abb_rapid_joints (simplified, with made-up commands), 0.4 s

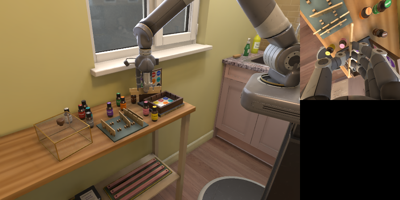R joints -32 34 -17 97 -5 58 42, 605 184 145, 3 -2 -100, 70 -71 3, 0, tips 0 -11 175, 30 10 178, 0 10 177, -30 10 177. Torso joints 817. Base. Camera 64 930 543, 51 -73 -45, -83 -56 -1
MoveAbsJ [-32.2,34.2,-16.9,97.0,-5.2,57.7,41.6], v10, fine, tool0;
g_MoveTo 0.0;
Set_thumb [0.0,-11.4,175.1];
Set_index [30.3,10.0,177.5];
Set_middle [0.0,9.8,177.5];
Set_ring [-30.3,9.9,177.5];
Set_torso [816.9];
Set_base [0.0,0.0,0.0];

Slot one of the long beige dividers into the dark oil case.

MoveAbsJ [-23.6,30.6,-13.1,102.9,-6.7,54.4,21.5], v200, fine, tool0;
Set_thumb [0.0,5.5,167.1];
Set_index [30.3,1.1,173.8];
Set_middle [0.0,-0.2,173.5];
Set_ring [-30.3,1.0,173.7];
